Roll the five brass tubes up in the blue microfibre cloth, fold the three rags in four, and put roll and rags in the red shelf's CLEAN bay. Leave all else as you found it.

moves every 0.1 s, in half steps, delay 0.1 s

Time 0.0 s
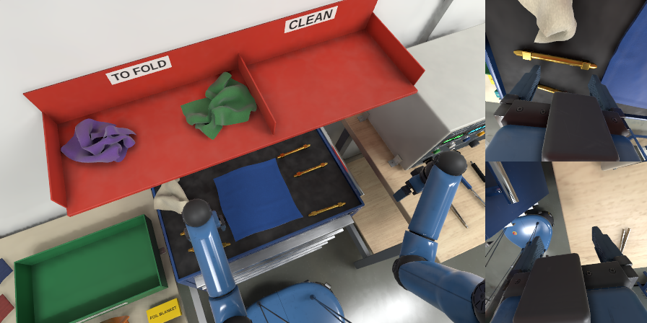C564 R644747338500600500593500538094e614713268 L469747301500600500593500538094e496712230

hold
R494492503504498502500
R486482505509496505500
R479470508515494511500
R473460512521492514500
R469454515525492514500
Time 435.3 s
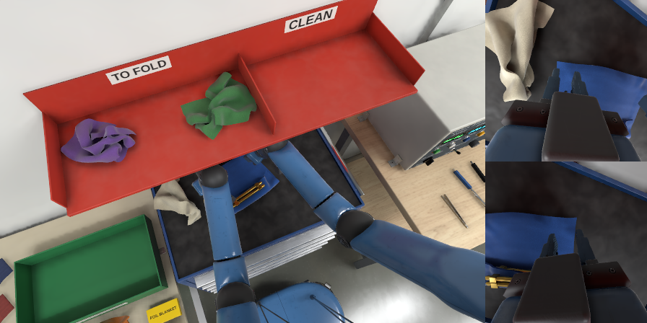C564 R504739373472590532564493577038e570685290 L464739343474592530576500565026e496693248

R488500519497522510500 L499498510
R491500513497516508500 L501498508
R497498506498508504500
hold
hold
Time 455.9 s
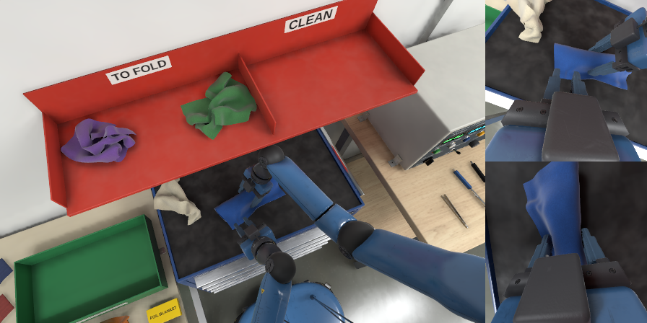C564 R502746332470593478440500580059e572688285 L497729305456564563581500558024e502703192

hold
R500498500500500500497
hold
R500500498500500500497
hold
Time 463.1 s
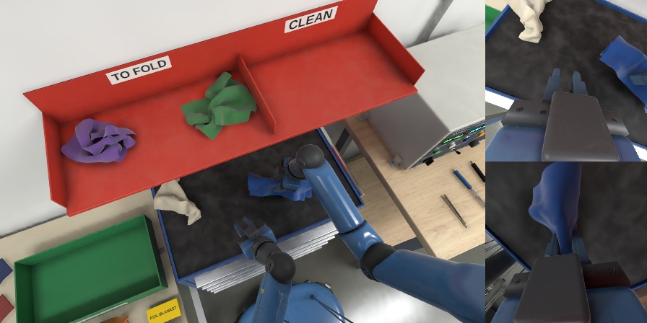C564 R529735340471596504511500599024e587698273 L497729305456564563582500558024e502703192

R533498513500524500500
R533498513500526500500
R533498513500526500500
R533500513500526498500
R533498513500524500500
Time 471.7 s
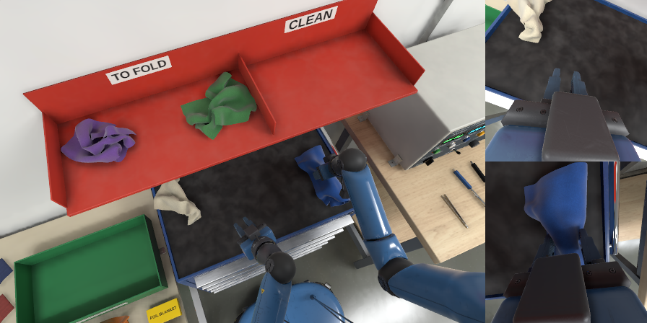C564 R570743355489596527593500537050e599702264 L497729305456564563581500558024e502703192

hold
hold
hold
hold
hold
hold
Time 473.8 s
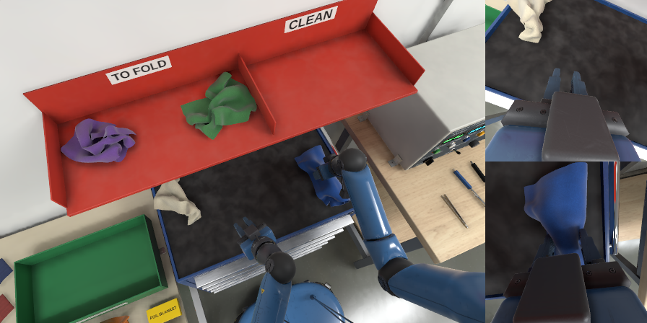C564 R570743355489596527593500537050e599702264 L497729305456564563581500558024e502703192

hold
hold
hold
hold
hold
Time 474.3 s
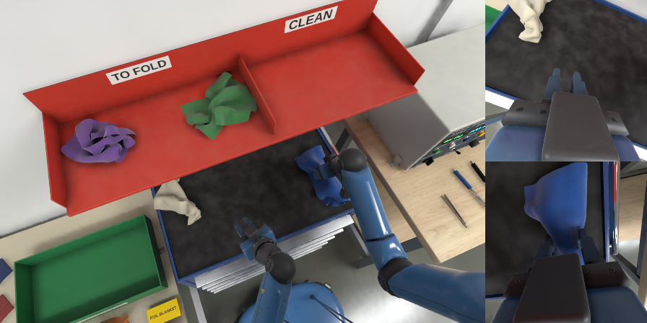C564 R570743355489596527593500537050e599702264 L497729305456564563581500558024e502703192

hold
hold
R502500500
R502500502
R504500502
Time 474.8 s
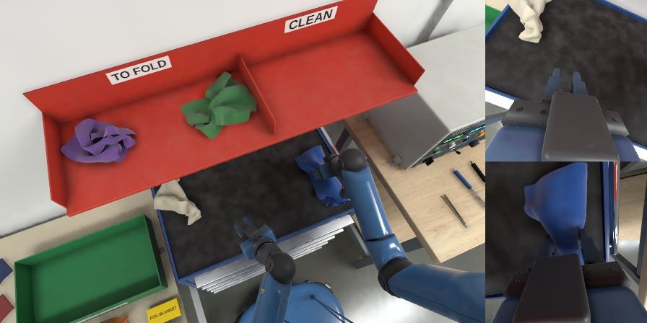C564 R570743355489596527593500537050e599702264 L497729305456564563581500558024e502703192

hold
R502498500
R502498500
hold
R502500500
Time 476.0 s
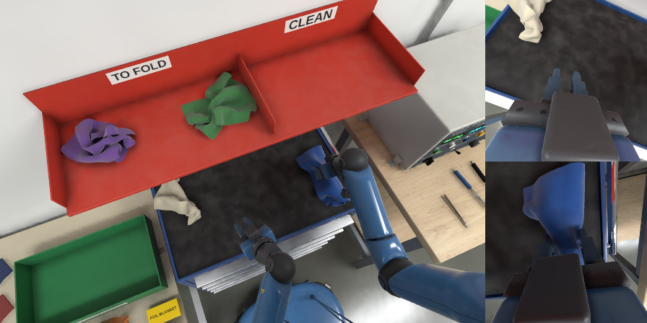C564 R571743355489596527593500537050e599702264 L497729305456564563581500558024e502703192

hold
hold
hold
hold
R500490498502500502500 L490498499498500498506
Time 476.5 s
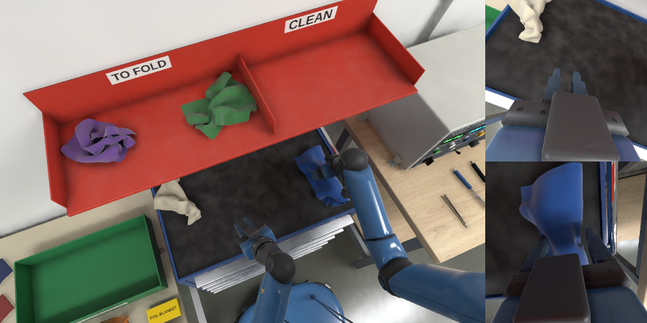C564 R571743355489596527593500537072e599702264 L497729305456564563581500558024e502703192

R502478496 L478494498496502496500
R501470494504500502500 L466492497491502495500
R501464492506498503500 L458492498489502493500
R501460484508498503500 L450490500487504493500
R498460476510496503500 L442488501485506491500
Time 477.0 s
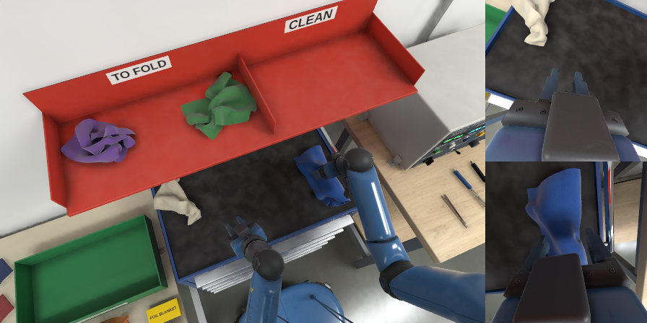C564 R571736354487594530593500538072e600702263 L490728305459569559582500557030e504703192

R495458466510494505500 L432486502485508491500
R490460459511494507500 L426486503485508491500
R474466456510490505500 L430486504485508491500
R458474456510488505500 L436490508487508493500
R444482455509486505500 L443494509488506495500
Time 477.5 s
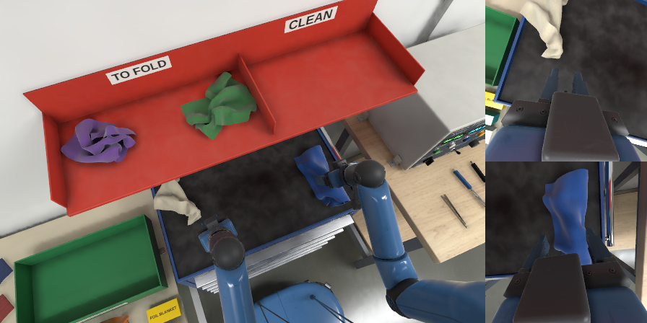C564 R568725344481590539590500543072e603704252 L471724305470580551586500550030e506704202

R434486456507484505500 L447496509490504495500
R430488456506482503500 L447496511490504495500
R432490456506482503500 L449496511490506495500
R442492463507486505500 L459496508492504497500
R457494472504490504500 L470498505494502499500
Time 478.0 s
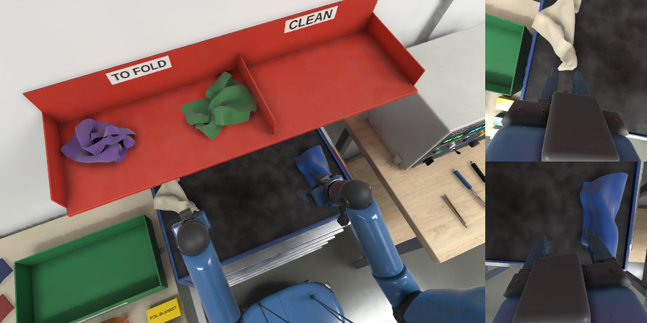C564 R550721332471586542582500557072e605704246 L456723308478587544589500545030e500703216

R479494486502494502500 L486498503
L496498500
L500498500500500500500
hold
R502502500500500502500 L500500500
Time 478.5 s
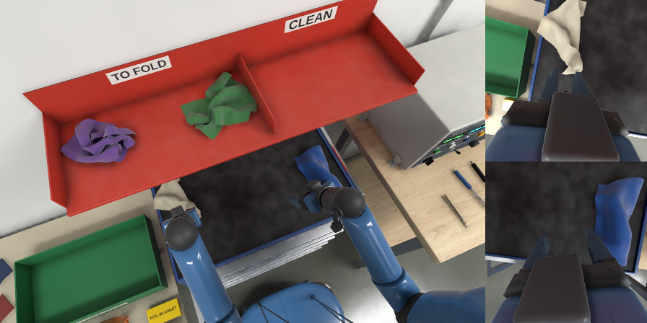C564 R545720328468585542580500561072e606704245 L452723309479588542590500544030e498703219

R510504499504502504500
R524508500511504507500
R538512499517504511500
R548514498521506514500
R552514499522508516500
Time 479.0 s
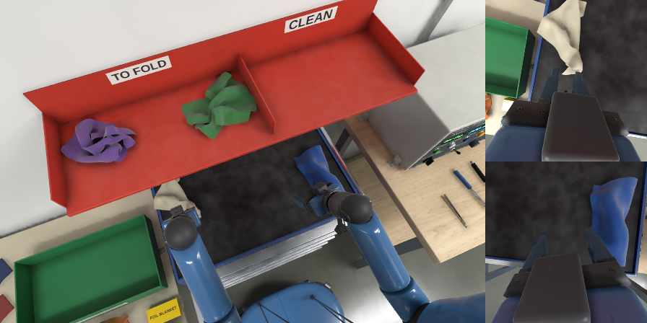C564 R549722328465580549581500559072e611703237 L452723309479588542590500544030e498703219

R550514500522506516500
R550516502524506516500 L500500500
R553518503523508514500
R555520505523508514500
R557522507523508514500
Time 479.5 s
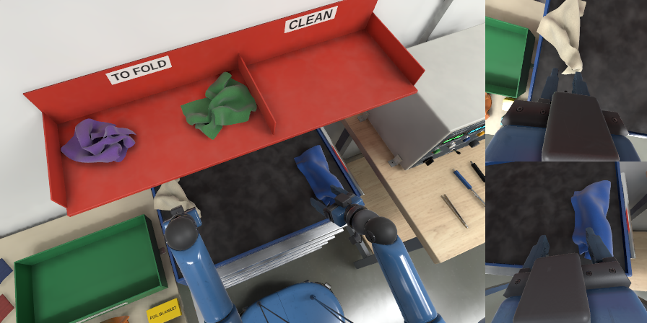C564 R564727329458561566584500554072e617698215 L452723309479588542590500544030e498703219

R559522507521508512500
R541514506515506507500
R516506503
R502502500502500500500
hold
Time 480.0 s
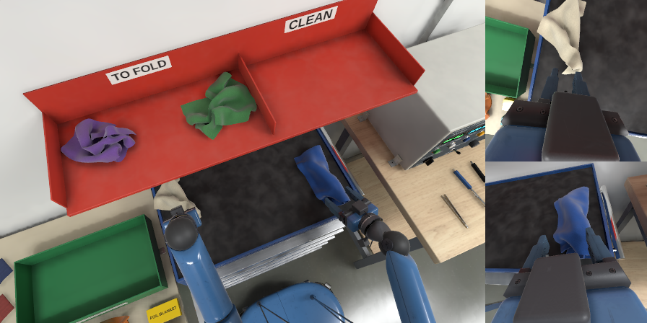C564 R576731330457547577587500549072e609695206 L452723309479588542590500544030e498703219

hold
R486490497496496498468 L502508502502504500494
R469480495491490495500 L505516506504508502500
R453472494487486491500 L505524508504512502500
R443468493485482489500 L507528511506516501504
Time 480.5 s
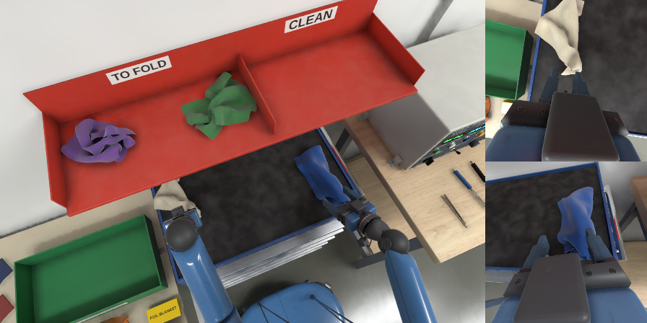C564 R572729329455550574585500552072e611695207 L452725309480588544591500541030e499703218

R437468490487480491500 L507530513506514503500
R434470486489480493500 L505528512506512503500
R432476482493480495500 L505526510504512502500
R430478480496478496500 L505524508504510500500
R428480478496478496500 L505522508504510502500
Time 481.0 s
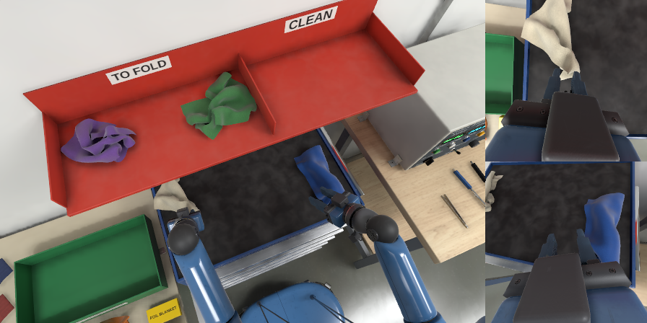C564 R555721326448561560575499566040e617699219 L454733313484585550596500529024e500703215

R430480480496480496500 L505522508504510502500
R444482485496482498500 L503518506504508500500
R459488488498486500500 L502514504502504500500
R477494492498492500500 L502506502502502500500
hold
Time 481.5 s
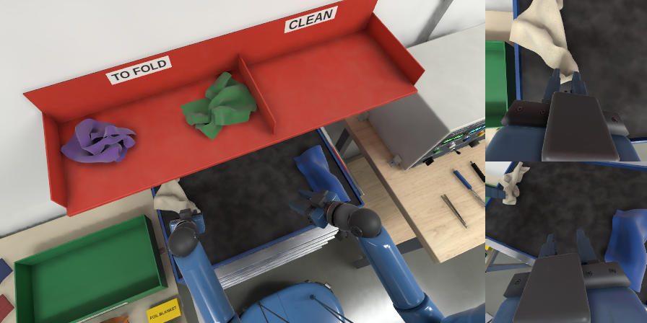C564 R538717321440564548562500578040e616702229 L455738315488583554598500522024e500704214

hold
hold
L500508500500502502503
L498516500
L496522500500504500500
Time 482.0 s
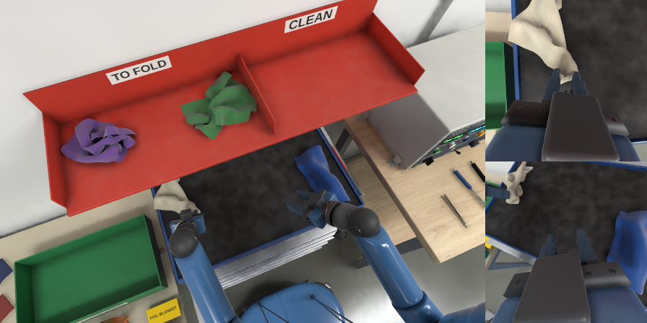C564 R537716321439564547561500579040e616702230 L455739315488583555598500521024e501704214

L496526500500506500500
L498524500500504500497
L500520498
L500514498
L500510500500500500494
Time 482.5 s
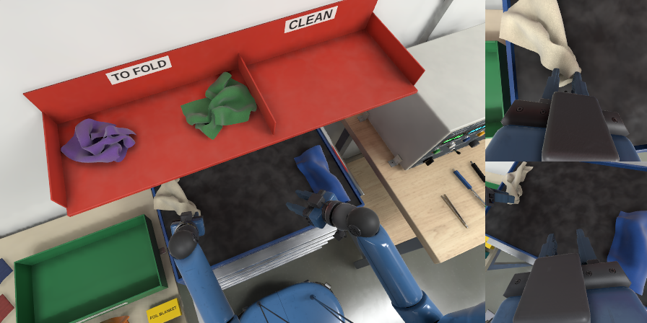C564 R537716321439564547561500579040e616702230 L454745315490583555598500518027e500704213

hold
hold
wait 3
L500500500500500500504
L500502500
L500504502
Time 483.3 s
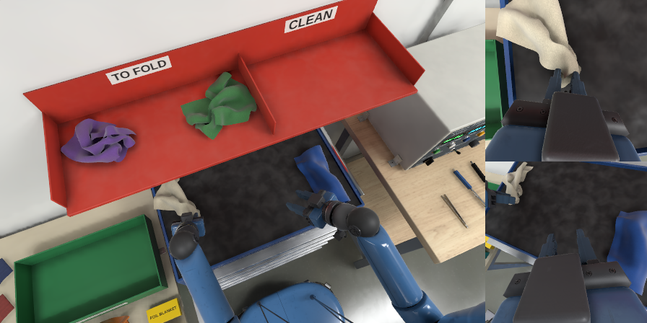C564 R537716321439564547561500579040e616702230 L454747315490583555598500518021e500704213

L500504502500500500496
L500504502
hold
hold
hold
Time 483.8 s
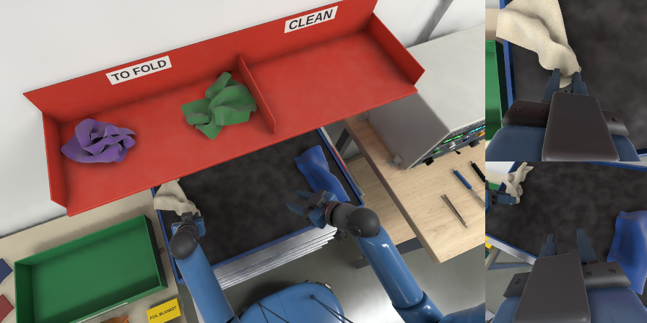C564 R537716321439564547561500579040e616702230 L454747315490583555598500518023e500704214

hold
hold
L500506500498500500497
hold
L500506500500500500497
hold
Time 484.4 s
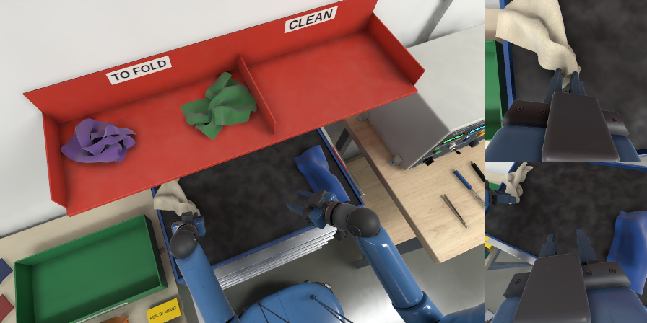C564 R538716321439564547561500579040e616702230 L454747315490583555598500518018e500704214

L500506500498500500497
hold
L500508500500500500497
hold
L500508500498500500497
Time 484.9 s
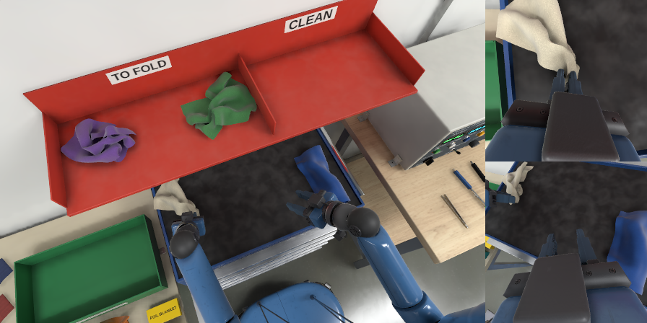C564 R538716321439564547561500579040e616702230 L454747315489582556598501518011e500704214

hold
L500508500498500498497
hold
hold
hold
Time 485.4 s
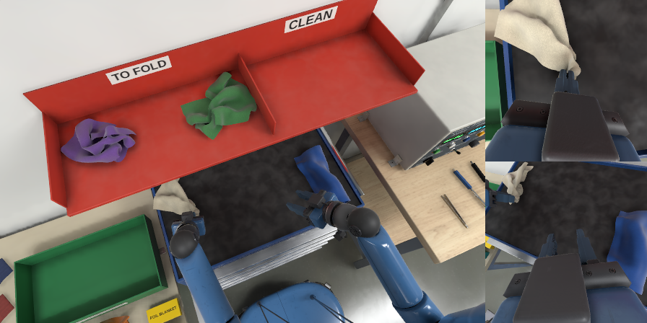C564 R538716321439564547561500579040e616702230 L454747315490583555598500518002e500704214

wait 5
L500510500
hold
hold
L502494498500500500497
L506476495
L510460495502502500500
L513454491502502500504
L515450489504500500500
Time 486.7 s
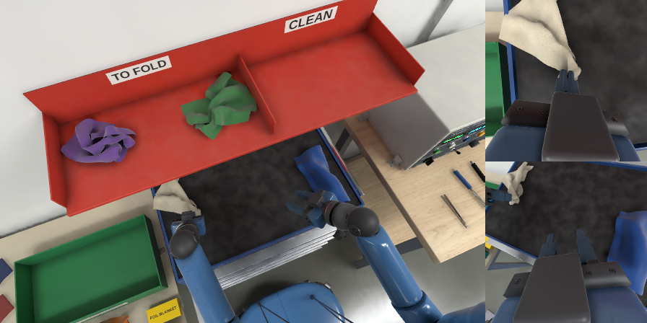C564 R537716321439564547561500579040e616702230 L455742315490582556598500517002e501704213

L519446488506500501500
L525438488510500501500
L531432487514500501500
L533428487516500503500
L535426485516500503500
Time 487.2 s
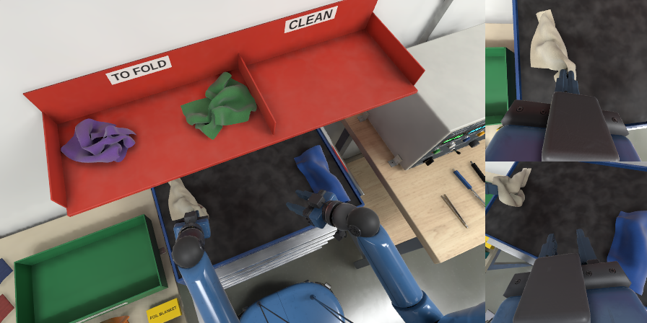C564 R537716321439564547561500579040e616702230 L462726311489577562598500518002e504704207

L537426485516500503500
L535424487516502503500
L531422491514502503500
L528422494514500503500
L524420498514500503500
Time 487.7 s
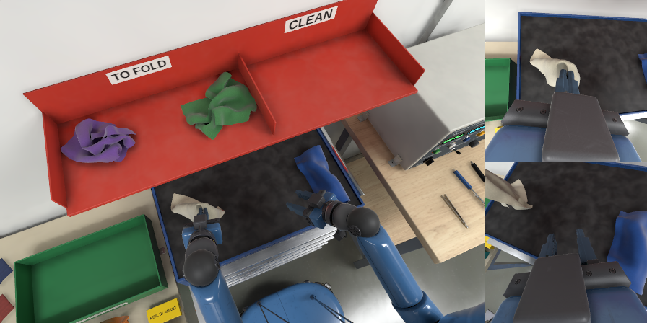C564 R537716321439564547561500579040e616702230 L471705307487567573599500517002e507704201

L522418500514500503500
L522418500514500503500
L518428502512500501500
L510460503508500501500
hold
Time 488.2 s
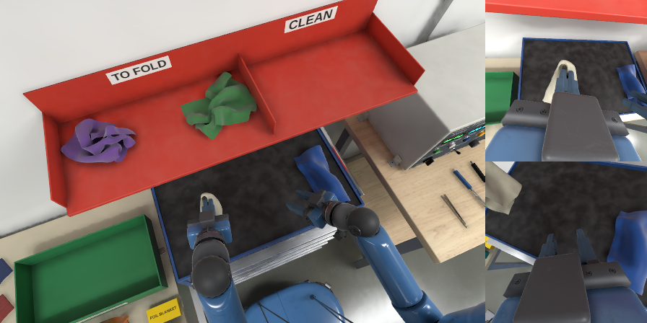C564 R537716321439564547561500579040e616702230 L477683307485556581598500518002e505704204

hold
hold
hold
hold
hold
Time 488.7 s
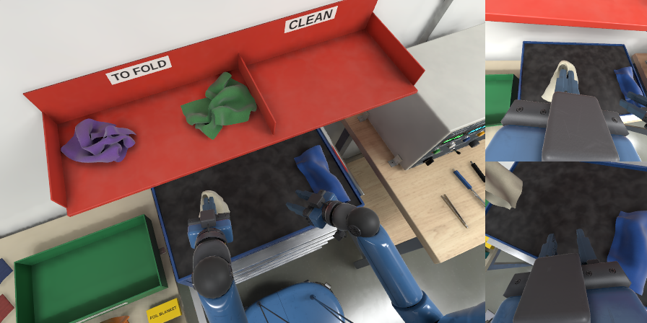C564 R537716321439564547561500579040e616702230 L478681307485555582598501518002e505704204

hold
hold
hold
hold
hold
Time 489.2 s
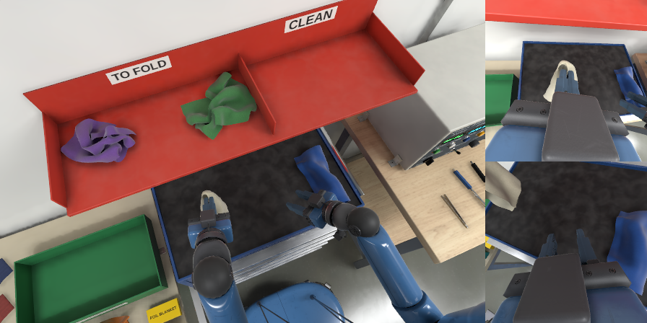C564 R537716321439564547561500579040e616702230 L478681307485555582598501518002e505704204

hold
hold
hold
hold
hold
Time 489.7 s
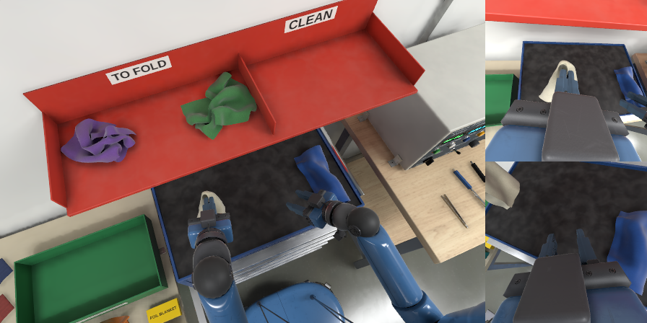C564 R537716321439564547561500579040e616702230 L478681307485555582598501518002e505704204

hold
hold
hold
hold
hold
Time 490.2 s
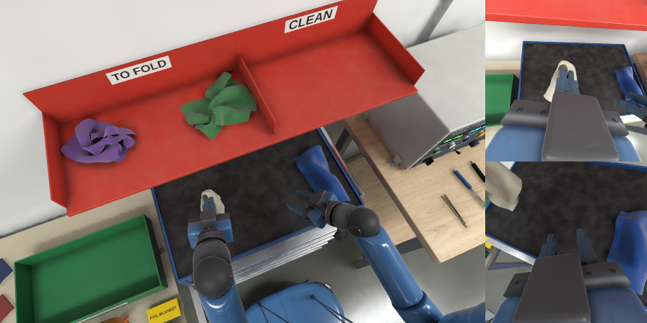C564 R537716321439564547561500579040e616702230 L478681307485555582598501518002e505704204

hold
hold
hold
hold
hold
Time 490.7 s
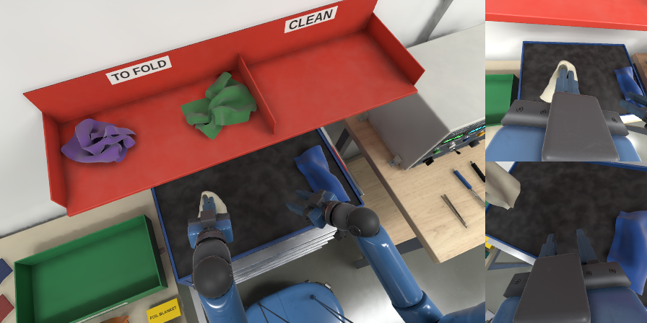C564 R537716321439564547561500579040e616702230 L478681307485555582598501518002e505704204

hold
hold
hold
hold
hold
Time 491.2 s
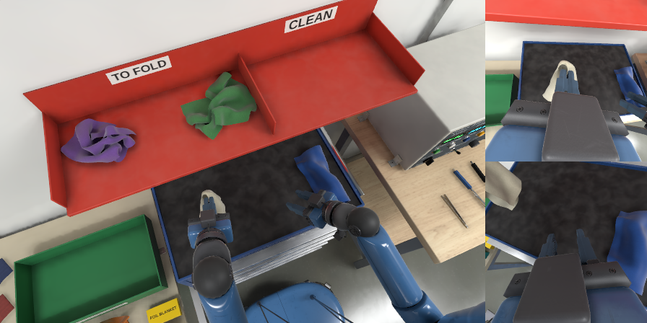C564 R537716321439564547561500579040e616702230 L478681307485555582598501518002e505704204

hold
hold
hold
hold
R498500498500500500494
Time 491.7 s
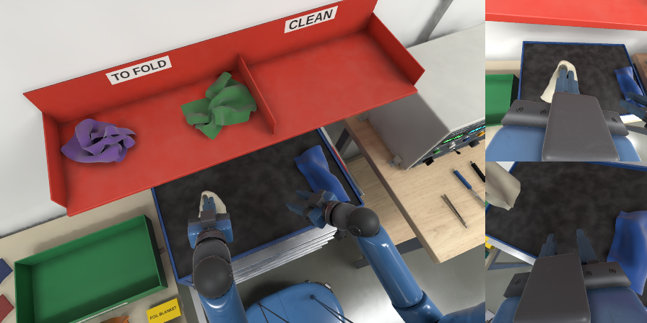C564 R537716321439564547561500579040e616702230 L478681307485555582598501518002e505704204

R483502493502504500500
R465504487504508502500
R446506481505510506504
R434508476507512505500
R429508474507514505500
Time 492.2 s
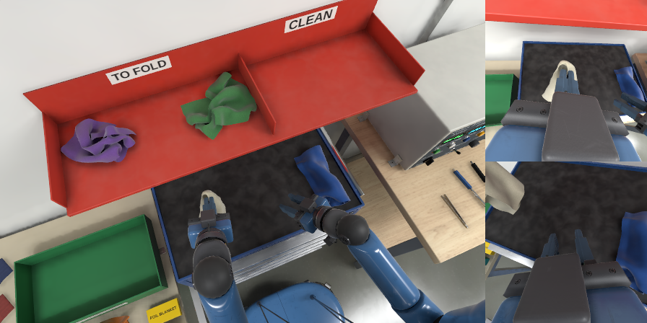C564 R530717318441562551565500576034e618702232 L478681307485555582598501518002e505704204

R427508474507514507500
R429510472507514507500
R429510472507514505500
R429508472507512505500
R429508474507514507500
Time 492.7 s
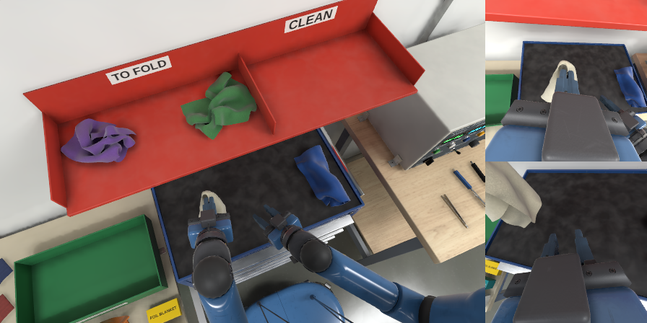C564 R510720311446555563575499566034e614704242 L478681307485555582598501518002e505704204

R428510480507516507500
R430510484507518507500
R443508491507516505500
R464506497504512504500
R484502499
